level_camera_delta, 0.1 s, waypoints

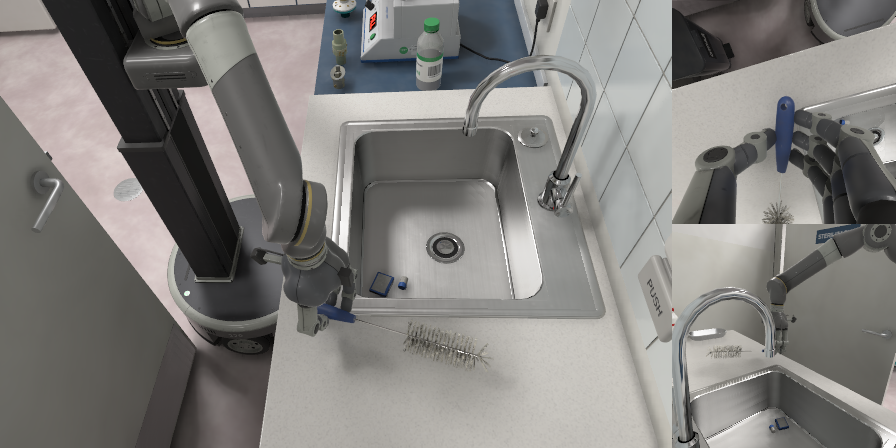R -93 791 414, 4 100 1, 37 -2 93, 19, tips 0 -22 175, 30 20 177, 0 20 177, -30 17 177. Camera 864, -8 80 60, 100 10 0

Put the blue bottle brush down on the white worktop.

R502532455499500499485t500521491i500487495m500493498r500488495
